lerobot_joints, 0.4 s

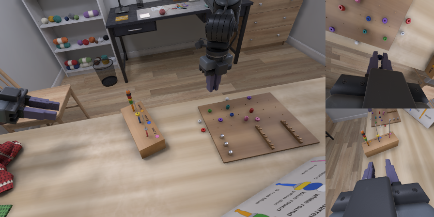R joints 2 68 -65 99 -20 28 10, 210 -225 191, 6 85 -52, 100 -7 0, 30. L joints -31 14 7 105 -44 -68 45, 215 300 113, 1 0 -100, 3 -100 0, 13. Torso joints 786. Base. Camera 648 17 512, -70 14 -70, 29 95 -10
{"right_j1.pos": 2.1, "right_j2.pos": 68.1, "right_j3.pos": -65.0, "right_j4.pos": 99.1, "right_j5.pos": -19.8, "right_j6.pos": 27.8, "right_j7.pos": 9.6, "right_grip.pos": 32, "left_j1.pos": -31.5, "left_j2.pos": 13.6, "left_j3.pos": 6.7, "left_j4.pos": 105.4, "left_j5.pos": -44.4, "left_j6.pos": -68.0, "left_j7.pos": 45.3, "left_grip.pos": 13, "t1.pos": 786.1, "forward.pos": 0.0, "left.pos": 0.0, "turn_left.pos": 0.0}

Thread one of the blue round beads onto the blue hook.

{"right_j1.pos": 2.1, "right_j2.pos": 68.2, "right_j3.pos": -64.9, "right_j4.pos": 99.1, "right_j5.pos": -19.8, "right_j6.pos": 27.8, "right_j7.pos": 9.6, "right_grip.pos": 32, "left_j1.pos": -31.7, "left_j2.pos": 10.0, "left_j3.pos": -4.7, "left_j4.pos": 114.4, "left_j5.pos": -36.6, "left_j6.pos": -79.5, "left_j7.pos": 52.7, "left_grip.pos": 0, "t1.pos": 786.1, "forward.pos": 0.0, "left.pos": 0.0, "turn_left.pos": 0.0}
